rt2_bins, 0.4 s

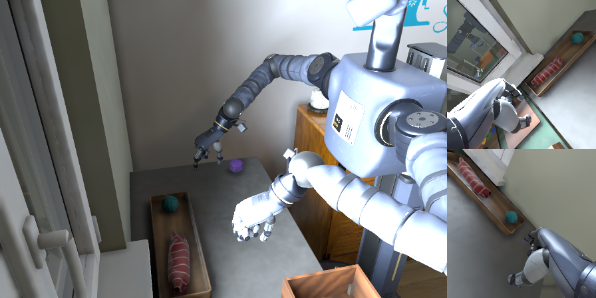R 459 -295 102, 4 0 -100, 97 24 4, 53, tips 15 0 124, 15 93 125, 6 43 74, -10 40 65, -21 39 60. L 452 218 223, 0 0 -100, -97 25 0, 22, tips 15 -21 124, 16 -73 126, 6 -43 74, -10 -40 66, -21 -39 59. Base. Camera 662 846 842, -19 -84 -50, -97 23 -1

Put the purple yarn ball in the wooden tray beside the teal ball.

0 64 85 127 125 133 127 114 128 128 128 128 128 128 128 128 128 128 128 128 128 128 128 128 128 128 128 128 128 196 128 128 128 128 128 128 128 128 128 128 128 128 128 128 128 128 128 128
